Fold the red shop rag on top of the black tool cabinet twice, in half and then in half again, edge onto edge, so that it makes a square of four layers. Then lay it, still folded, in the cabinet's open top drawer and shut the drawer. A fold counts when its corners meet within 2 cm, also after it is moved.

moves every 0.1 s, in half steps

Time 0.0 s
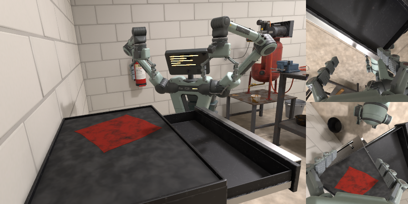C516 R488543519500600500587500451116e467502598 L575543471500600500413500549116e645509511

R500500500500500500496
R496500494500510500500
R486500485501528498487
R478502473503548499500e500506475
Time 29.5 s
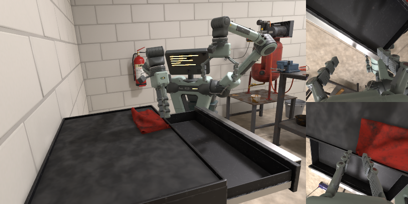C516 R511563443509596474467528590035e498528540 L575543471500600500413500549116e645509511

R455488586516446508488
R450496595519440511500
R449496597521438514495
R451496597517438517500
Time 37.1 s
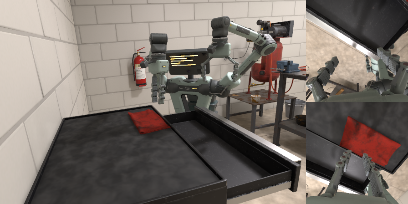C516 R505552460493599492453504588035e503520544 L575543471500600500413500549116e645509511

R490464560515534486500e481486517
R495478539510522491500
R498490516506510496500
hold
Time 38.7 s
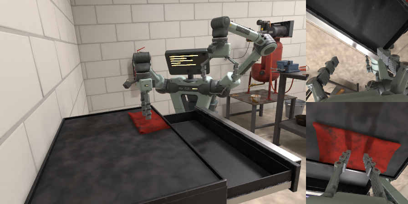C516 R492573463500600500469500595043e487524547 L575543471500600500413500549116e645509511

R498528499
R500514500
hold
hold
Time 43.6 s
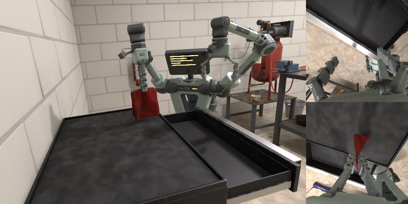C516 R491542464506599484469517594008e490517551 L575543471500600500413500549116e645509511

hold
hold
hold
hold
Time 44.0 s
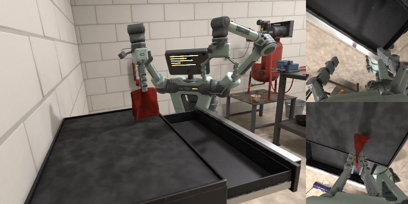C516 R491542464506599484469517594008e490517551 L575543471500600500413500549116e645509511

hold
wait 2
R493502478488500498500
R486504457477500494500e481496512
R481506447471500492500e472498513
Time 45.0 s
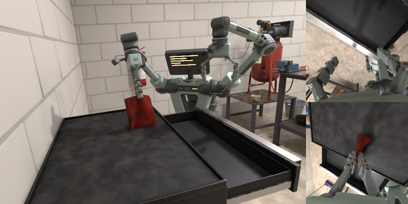C516 R487547452512592462471540587008e480517556 L575543471500600500413500549116e645509511

R491518526
R489510532
R487504536
R489502538
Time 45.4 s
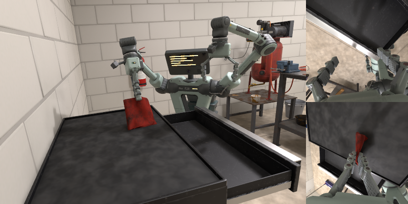C516 R484550459512591461471541587008e473515565 L575543471500600500413500549116e645509511

R489504538
R486506540
R486506540
R487506538
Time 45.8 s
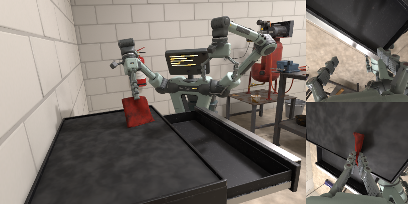C516 R481551467512591461471541587008e467513574 L575543471500600500413500549116e645509511

R490506535
R495504521
hold
hold
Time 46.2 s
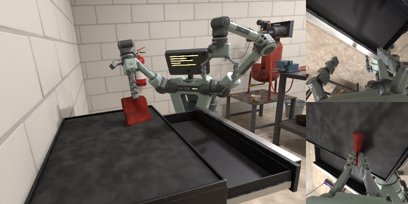C516 R480552472512591461471541587008e464512579 L575543471500600500413500549116e645509511

hold
hold
hold
R495512513
R491524526
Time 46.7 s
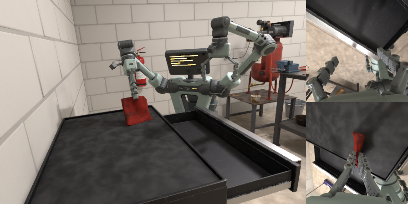C516 R480553473512591461471540587008e463512580 L575543471500600500413500549116e645509511

R488530534
R489534538
R489536538e479502541
R487536538
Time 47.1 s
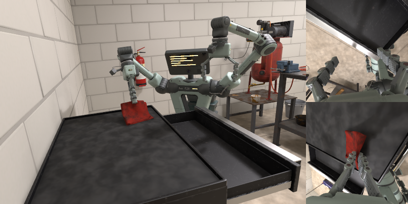C516 R477561481512591461471541587008e457513589 L575543471500600500413500549116e645509511

R487536538
R487536536e472520532
R490530535e469528529
R491526533e474524527
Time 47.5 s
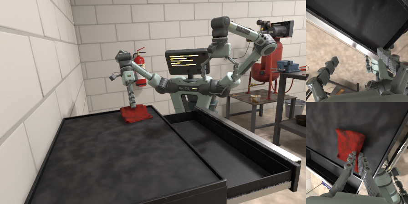C516 R474568489512591461471541587008e451517597 L575543471500600500413500549116e645509511

R490522528
R491518525500500500522
R495512515
hold
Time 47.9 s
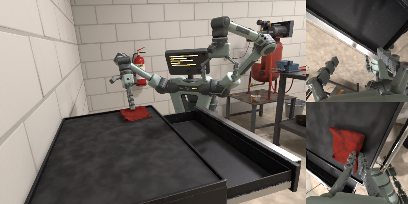C516 R472572494513591461472541587008e448520602 L575543471500600500413500549116e645509511

hold
hold
hold
R500496500
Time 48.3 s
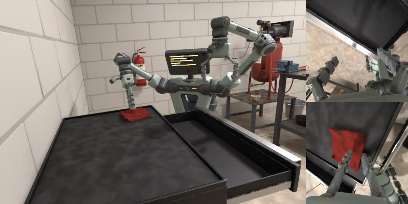C516 R472572494512591461472541587030e448520602 L575543471500600500413500549116e645509511

R498484506
R498468512
R499454515502500501500
R503450510506500500500
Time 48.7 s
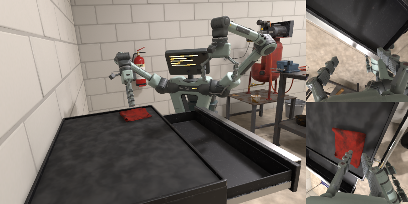C516 R472566497512591461472541587030e449519603 L575543471500600500413500549116e645509511

R520458484516500503500
R538466458523500508503
R549472445528500510500
R552476442528500510504
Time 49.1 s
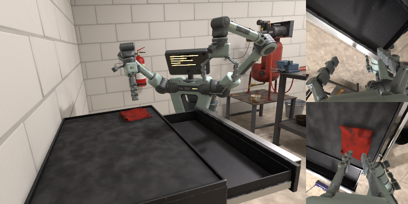C516 R479557490508597477470525592030e460512587 L575543471500600500413500549116e645509511

R552478442526500509500
R549478445526500509500
R539482454523500508500
R529488466515500505500
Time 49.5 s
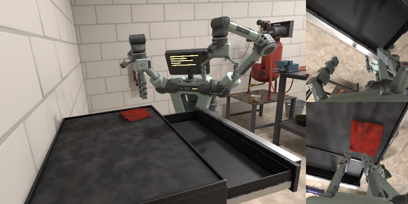C516 R490552478501600497469503595034e480512562 L575543471500600500413500549116e645509511

R514494484
R503498497501500503500
hold
hold
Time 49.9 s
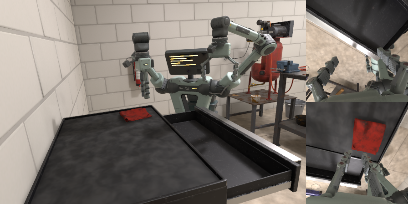C516 R492552476500600500469500595034e484514557 L575543471500600500413500549116e645509511

R496524501496478499493e482498515
R488548504495454496481e460502524
R483566507493438495500
R483574507491430495478
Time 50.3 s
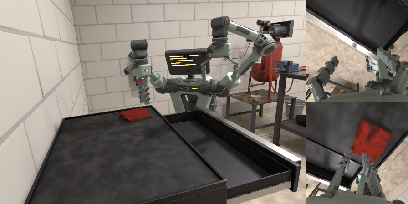C516 R490561477502600497442504581030e476515561 L575543471500600500413500549116e645509511

R489568507495448496500
R494552504499474497500
R498536499
R500522500500498500508
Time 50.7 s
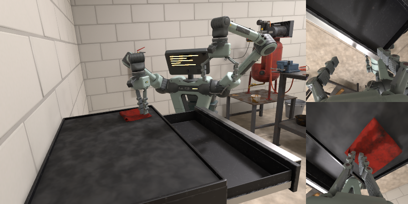C516 R488573477505600496423507563012e468520563 L575543471500600500413500549116e645509511

R503510499500500500500
R506502496500502500515
R508500494
R506500494502500501522
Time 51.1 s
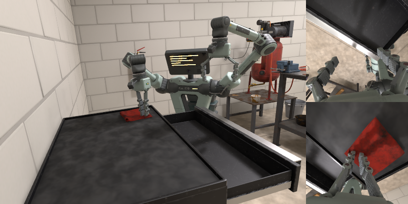C516 R489574477505600496423507564018e469520562 L575543471500600500413500549116e645509511

R506500494503500503500
R506502494504500506500
R504504495506500508500
R503502497507500509500
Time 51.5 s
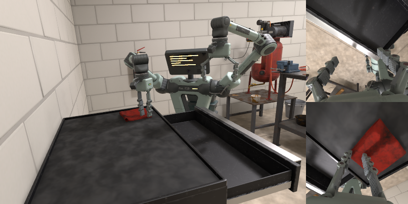C516 R490574476501600499423501564034e473520559 L575543471500600500413500549116e645509511

R500490500
R500474500
R497460501499508497500
R496454501497520497500
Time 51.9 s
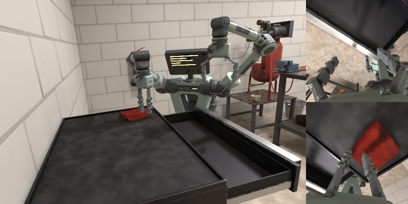C516 R490569476499600501424499566034e475519558 L575543471500600500413500549116e645509511

R490452503498542499500
R485454505500558500500
R488464504500554500500
R490476503500540500500
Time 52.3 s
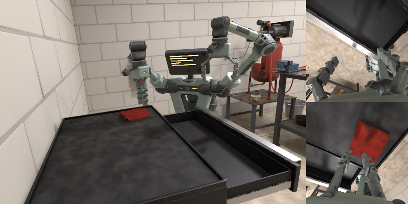C516 R488559476500600500453500588034e478516559 L575543471500600500413500549116e645509511

R496488501500522500500
R498496499
hold
hold
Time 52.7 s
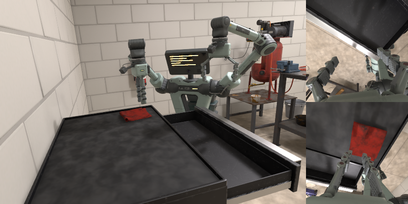C516 R487558476500600500462500593034e479515559 L575543471500600500413500549116e645509511

R491506495500476500497e501504496
R481510487500450500494
R471514481498432499500
R466516477498420499490
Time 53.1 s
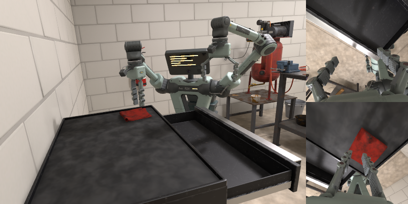C516 R482560473501600499428501570032e478518557 L575543471500600500413500549116e645509511

R464518477499414497500
R466518475499412497493
R466518477498414499500
R466518477498414499496
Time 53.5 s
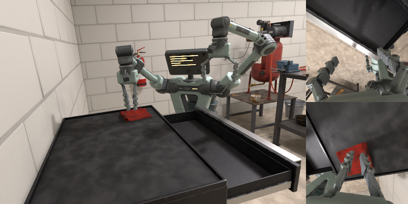C516 R474564468503600500401503511019e477526550 L575543471500600500413500549116e645509511

R466520477501414498500
R467524478501420498500
R481528487500448500500
R493532495499478502500
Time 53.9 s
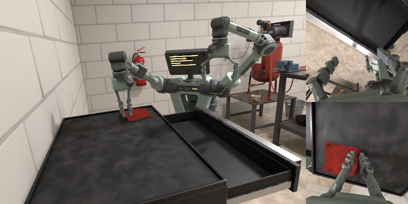C516 R469570464503600502407504463016e481534543 L575543471500600500413500549116e645509511

R500526500
R504520501
R504514501
R504512501498500499504
